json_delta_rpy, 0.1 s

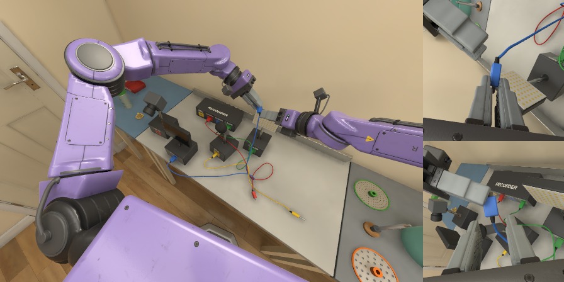R 540 -16 344, 51 70 -50, 49 -71 -50, 34. L 586 35 345, -1 -79 -62, 9 61 -79, 11. Base. Camera 117 28 710, 54 22 -81, 38 -92 0

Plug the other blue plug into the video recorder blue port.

{"left": {"position": {"x": -0.1, "y": -0.4, "z": 0.0}, "grip": 0.00}, "base": {"forward": 8.9, "left": 0.1, "turn_left": 1.3}}
